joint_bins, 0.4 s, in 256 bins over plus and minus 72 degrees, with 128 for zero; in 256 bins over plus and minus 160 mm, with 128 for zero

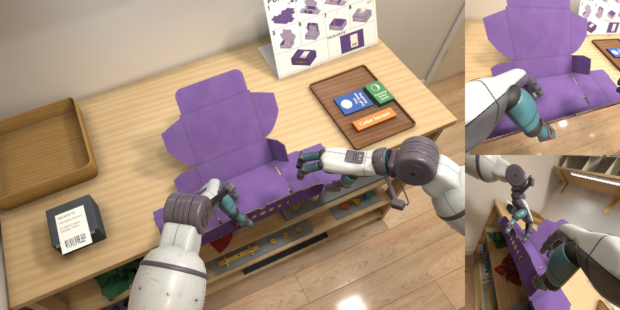R joints 33 33 -24 114 52 -52 -14, 659 -80 909, 27 28 -92, 63 67 39, 60, tips 21 18 153, 30 98 155, 6 98 155. L joints 48 38 -38 98 56 -67 50, 697 125 842, -26 -53 -81, -95 -2 32, 85, tips 22 -3 154, 30 -109 155, 8 -108 153. Torso joints 514. Base. Camera 272 272 1808, 51 -17 -84, -39 -92 -5

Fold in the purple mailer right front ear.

127 127 125 121 131 134 121 128 128 128 128 128 128 128 128 128 128 128 128 128 128 128 128 128 180 128 128 128 128 128 128 128 128 128 128 128 128 128
